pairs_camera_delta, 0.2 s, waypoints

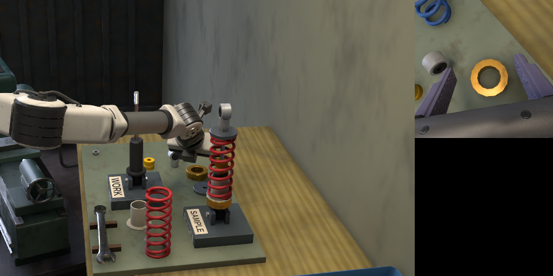R -25 48 1597, 11 39 92, 97 15 -18, 74. Base. Camera 798, 5 -90 -43

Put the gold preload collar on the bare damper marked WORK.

position x=-1 y=+18 z=+9 | base forward=+0 left=+0 turn_left=+0.0
